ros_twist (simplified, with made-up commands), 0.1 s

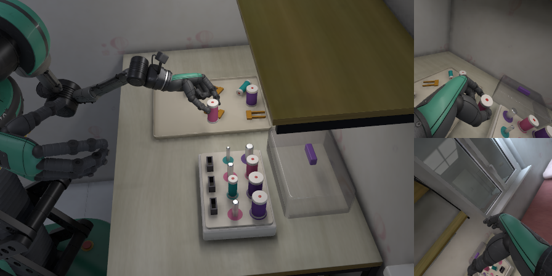R 466 -157 506, 51 84 -16, 84 -53 -10, 96, tips 15 -12 123, 21 106 124, 4 106 125, -13 107 122, -28 104 102. L 542 311 165, 75 -33 -58, -40 -91 0, 16, tips 15 -24 124, 15 -66 126, 7 -45 63, -10 -43 56, -22 -42 51. Base. Camera 790 -550 946, -21 67 -71, 96 27 -3

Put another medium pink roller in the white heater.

right_twist: {linear: {x: 0.000, y: 0.000, z: 0.000}, angular: {x: 0.00, y: 0.00, z: 0.00}}
right_gripper: {position: 0.096}
right_thumb: {thumb_x: 0.000, thumb_y: 0.000, thumb_z: 0.000}
right_index: {index_x: 0.000, index_y: 0.000, index_z: 0.000}
right_middle: {middle_x: 0.000, middle_y: 0.000, middle_z: 0.000}
right_ring: {ring_x: 0.000, ring_y: 0.000, ring_z: 0.000}
right_little: {little_x: 0.000, little_y: 0.000, little_z: 0.000}
left_twist: {linear: {x: 0.122, y: -0.183, z: 0.048}, angular: {x: -0.01, y: 0.01, z: 0.10}}
left_gripper: {position: 0.001}
left_thumb: {thumb_x: 0.000, thumb_y: 0.000, thumb_z: 0.000}
left_index: {index_x: 0.000, index_y: 0.000, index_z: 0.000}
left_middle: {middle_x: 0.000, middle_y: 0.000, middle_z: 0.000}
left_ring: {ring_x: 0.000, ring_y: 0.000, ring_z: 0.000}
left_little: {little_x: 0.000, little_y: 0.000, little_z: 0.000}
cmd_vel: {linear: {x: 0.000, y: 0.000}, angular: {z: 0.00}}
